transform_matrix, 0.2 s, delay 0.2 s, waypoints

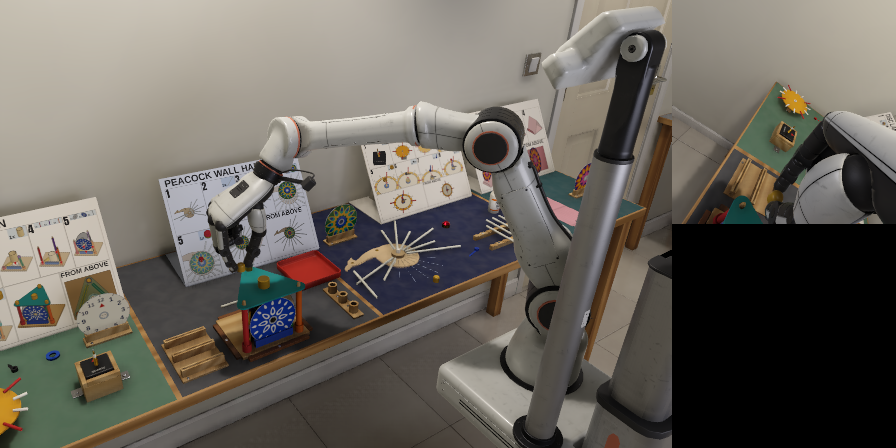R 519 481 244, 2 1 -100, 5 100 1, 4, tips 21 47 177, 22 81 179, 9 63 93, -14 60 82, -31 59 75. Base. Camera -470 898 923, 73 -49 -48, -55 -84 2
matrix: -0.998 0.053 0.017 0.519 0.053 0.999 0.006 0.481 -0.017 0.007 -1.000 0.244; gripper: 0.004; thumb: 0.021 0.047 0.177; index: 0.022 0.081 0.179; middle: 0.009 0.063 0.093; ring: -0.014 0.060 0.082; little: -0.031 0.059 0.075
base: 0.000 0.000 0.000

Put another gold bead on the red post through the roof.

matrix: -1.000 -0.003 0.004 0.507 -0.003 1.000 0.009 0.487 -0.004 0.009 -1.000 0.183; gripper: 0.000; thumb: 0.022 0.054 0.175; index: 0.024 0.074 0.177; middle: 0.009 0.062 0.094; ring: -0.015 0.060 0.082; little: -0.031 0.058 0.074
